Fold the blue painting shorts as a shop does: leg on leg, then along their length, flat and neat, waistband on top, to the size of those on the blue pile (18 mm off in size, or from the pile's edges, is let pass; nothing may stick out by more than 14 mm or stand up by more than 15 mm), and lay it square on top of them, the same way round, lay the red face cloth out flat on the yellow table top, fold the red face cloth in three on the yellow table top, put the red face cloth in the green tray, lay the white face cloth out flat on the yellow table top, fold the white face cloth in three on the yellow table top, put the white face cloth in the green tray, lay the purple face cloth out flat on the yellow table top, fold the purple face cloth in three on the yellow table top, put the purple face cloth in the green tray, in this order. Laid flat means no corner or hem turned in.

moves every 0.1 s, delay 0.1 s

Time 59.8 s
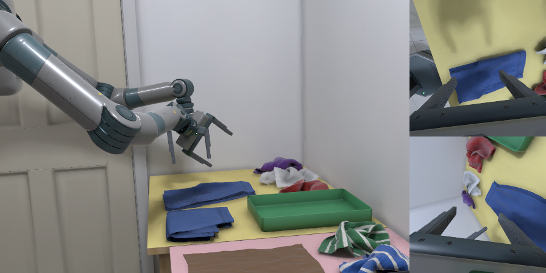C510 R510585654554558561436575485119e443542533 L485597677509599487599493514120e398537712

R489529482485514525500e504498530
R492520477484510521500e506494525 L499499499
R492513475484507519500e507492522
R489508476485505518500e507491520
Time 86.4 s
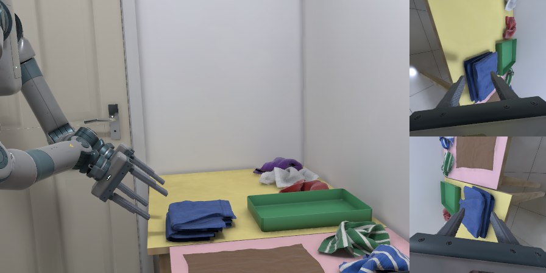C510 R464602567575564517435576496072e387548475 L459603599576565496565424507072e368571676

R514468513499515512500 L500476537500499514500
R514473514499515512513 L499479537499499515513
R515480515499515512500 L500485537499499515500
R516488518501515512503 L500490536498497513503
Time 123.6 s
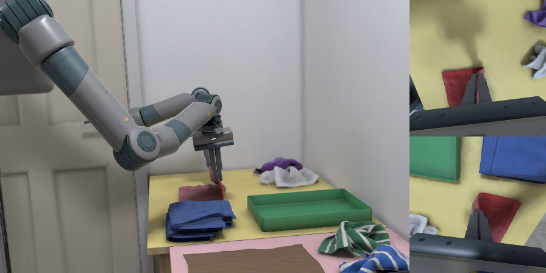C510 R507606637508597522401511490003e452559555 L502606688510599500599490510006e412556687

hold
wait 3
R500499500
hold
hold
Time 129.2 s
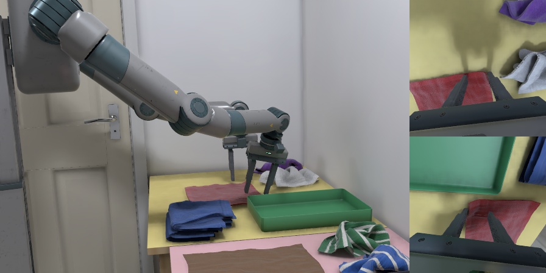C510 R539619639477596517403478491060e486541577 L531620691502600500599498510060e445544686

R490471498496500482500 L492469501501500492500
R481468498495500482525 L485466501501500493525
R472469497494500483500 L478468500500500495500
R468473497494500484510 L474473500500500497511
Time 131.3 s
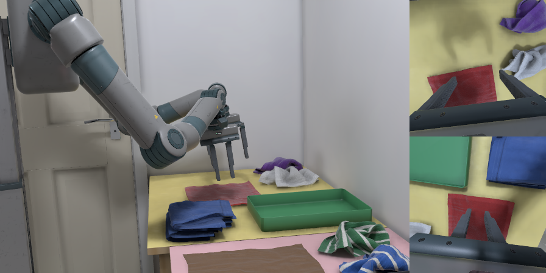C510 R512605636512599503401512491024e469560560 L521602691515599501598485510120e428557690

R466517492498500504500
R467519491498500505500
R469523491499500505500
R471526490499500505493
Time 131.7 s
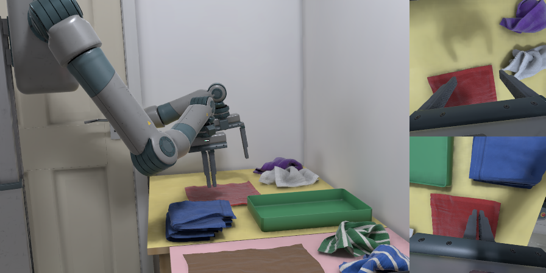C510 R501611633507600501401507490006e463564557 L521602691515599501598485510120e428557690

R472528488500500505500
R474526487500500504500
R477522486
R482515488
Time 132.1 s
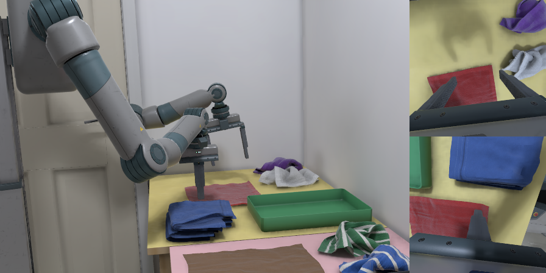C510 R491620630501600500400501491000e456567553 L521602691515599501598485510120e428557690

R489509491
hold
hold
hold
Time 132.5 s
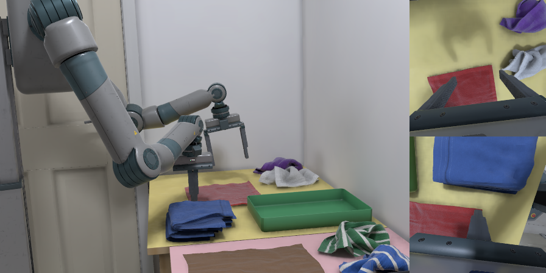C510 R487624627500600500400500490000e453569549 L521602691515599501598485510120e428557690

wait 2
R499501500
R499502500
R499503500
R500503500
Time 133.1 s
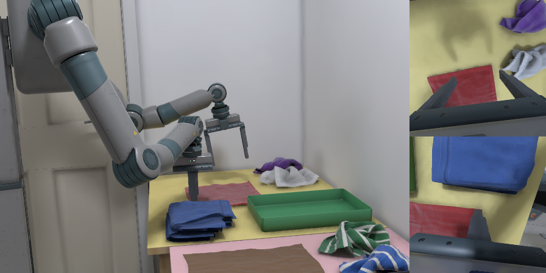C510 R486625627500600500400500490000e452569549 L521602691515599501598485510120e428557690

hold
R499501500
R499501500
hold
R499502500
hold
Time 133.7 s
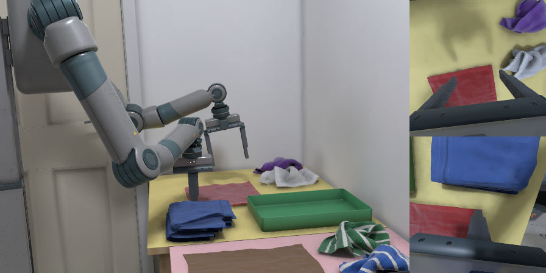C510 R487626627500600500400500490000e452569549 L521602691515599501598485510120e428557690

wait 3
R500491500500500500511
R501480501500500500540
R507466502500500498535
R514457504500500496540
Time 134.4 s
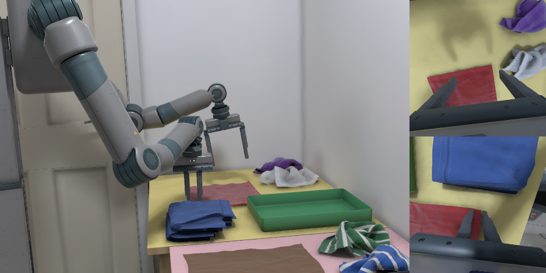C510 R487624627500600500400500490039e453569550 L521602691515599501598485510120e428557690

R527455507500500494540
R539459510501500493532
R547471511501500494500
R550482510500500496509
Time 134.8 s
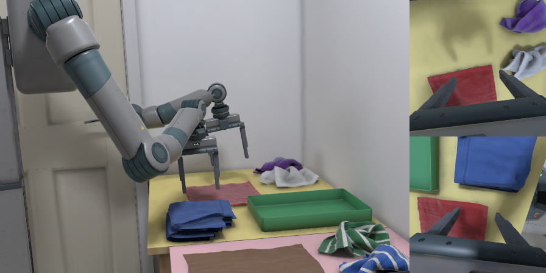C510 R495610629506600501401506490107e460565553 L521602691515599501598485510120e428557690

R553490510
R553494509500500498504
R548496508
R538497506
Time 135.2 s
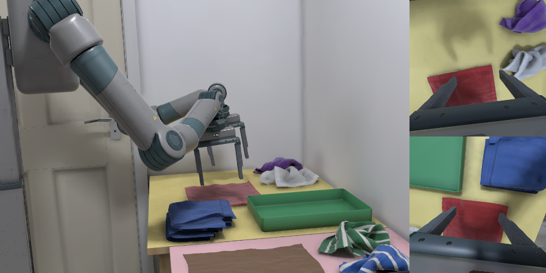C510 R513605632509600500401509490120e470559558 L521602691515599501598485510120e428557690

R523498504
hold
hold
R500499500
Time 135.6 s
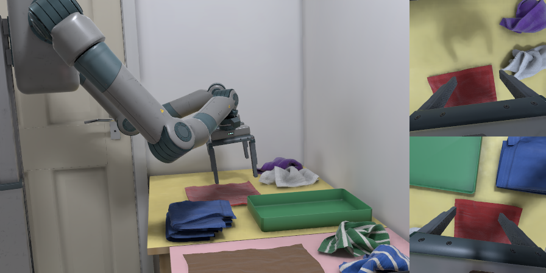C510 R523605633510600500401510490120e475555560 L521602691515599501598485510120e428557690

hold
hold
hold
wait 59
R491499499500497501491
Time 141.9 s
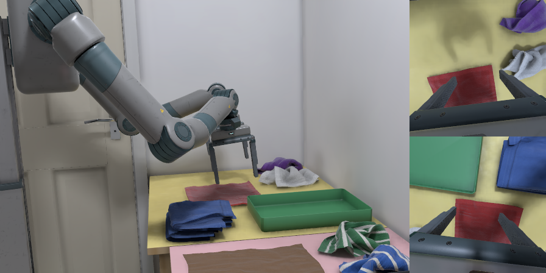C510 R523605633510599501401510490120e475555560 L521602691515599501598485510120e428557690

R483500498500494501473
R472502496499490502500
R465505494499487502482
R461508494498485502500
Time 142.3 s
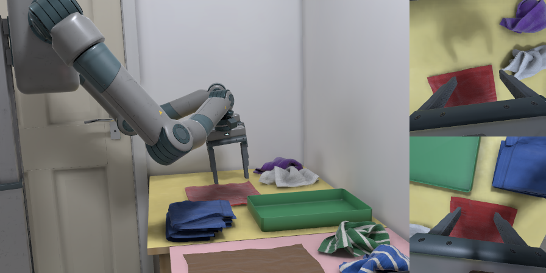C510 R517606633509600501402509483079e474556559 L521602691515599501598485510120e428557690

R460511494498484502482
R462513495498483502500
R464515494499483503493
R465518493499484504500
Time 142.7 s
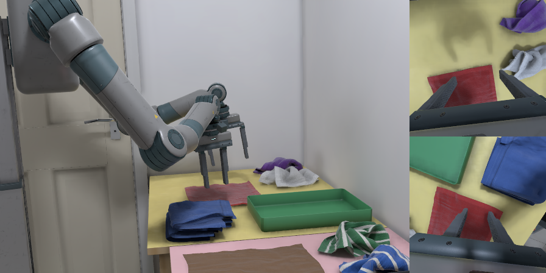C510 R504609631507600500407506465050e470559554 L521602691515599501598485510120e428557690

R467521492499485505496e487508489
R470525492499487505500
R474528492499489504500
R482527493500492503500
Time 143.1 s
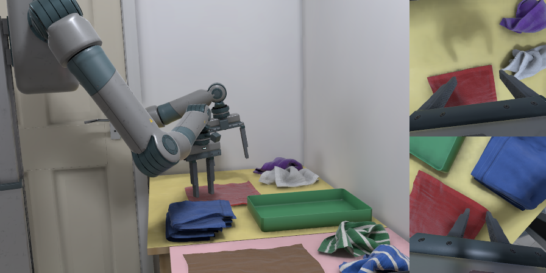C510 R494617629502600500414501449046e466562550 L521602691515599501598485510120e428557690

R489523495
R495514497
R497506499500500500500
hold
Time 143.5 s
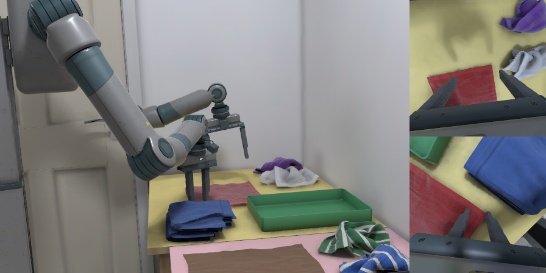C510 R490624628499600500417500444046e463563548 L521602691515599501598485510120e428557690

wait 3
R500500500
R500501500
R499502500
R499502499
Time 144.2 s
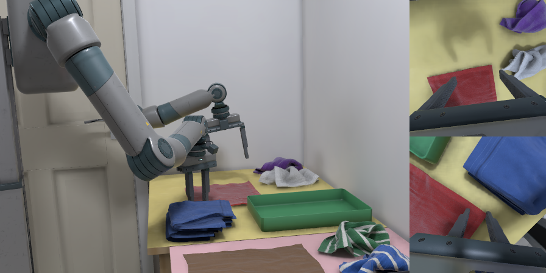C510 R490625628500600500417500445046e462564548 L521602691515599501598485510120e428557690

R499502499
R499502499
R499502500
R499502500
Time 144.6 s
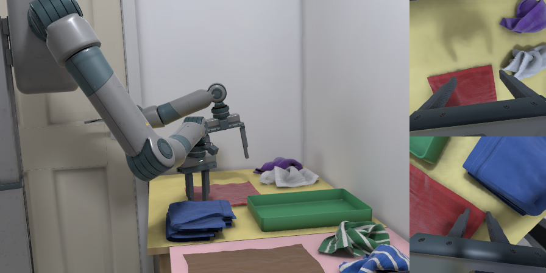C510 R490626628500600500417500445046e462564547 L521602691515599501598485510120e428557690

hold
R499501500500500500492
R500501500
R501501501500500500495
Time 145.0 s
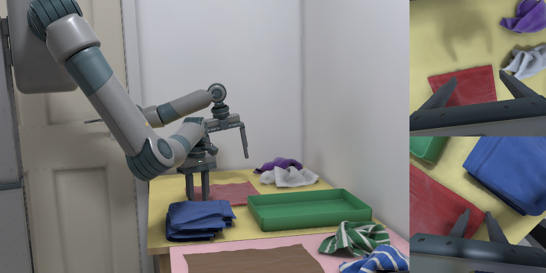C510 R490626628500600500417500445038e462564547 L521602691515599501598485510120e428557690

R502501502
R503501502499500500493
R503501502
R503501502500500500495
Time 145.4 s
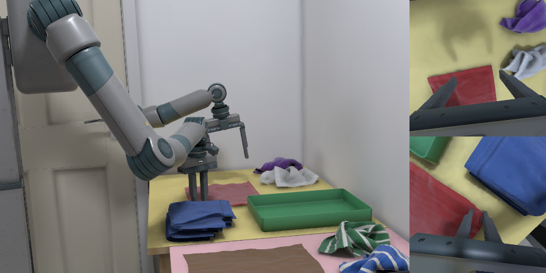C510 R491626628500600500417500445026e462564548 L521602691515599501598485510120e428557690

R503501502500500500500
R503501502500500500496
R503501502
hold
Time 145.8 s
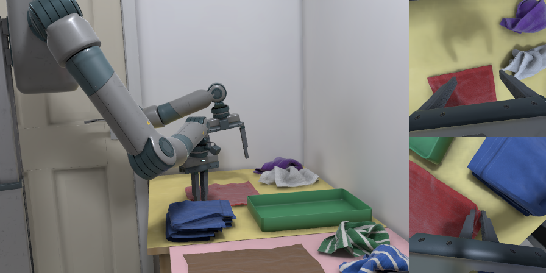C510 R492626629500600500417500445017e463563549 L521602691515599501598485510120e428557690

R501501501
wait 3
R500501500
hold
hold
R499501500500500500507
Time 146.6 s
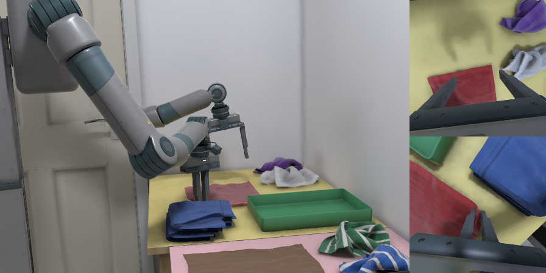C510 R493626629500600500417500445017e464563550 L521602691515599501598485510120e428557690

R498500499
R497500498500500500512
R496500497
R495501497500500500506
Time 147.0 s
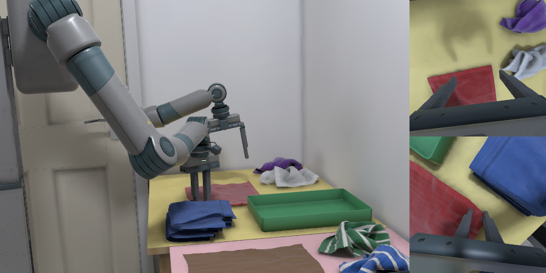C510 R493626629500600500417500445030e463563550 L521602691515599501598485510120e428557690

R495501496
R495501496500500500506
R495501496
R495501497
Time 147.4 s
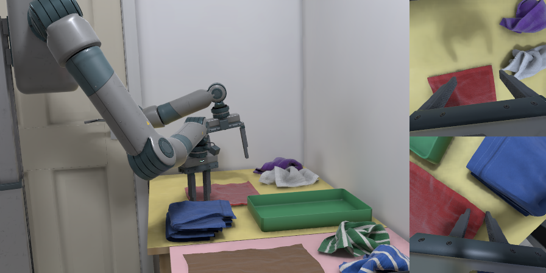C510 R491626629500600500417500445042e463563548 L521602691515599501598485510120e428557690

hold
R497501498
hold
hold
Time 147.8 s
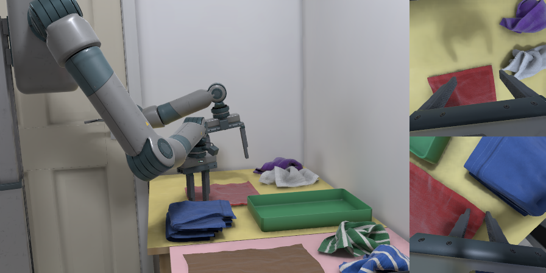C510 R491626628500600500417501445042e462564548 L521602691515599501598485510120e428557690

R498492499499500501505
R498483499499501500519
R501473500500504499500
R505468501501508498516
R513467503501512497500
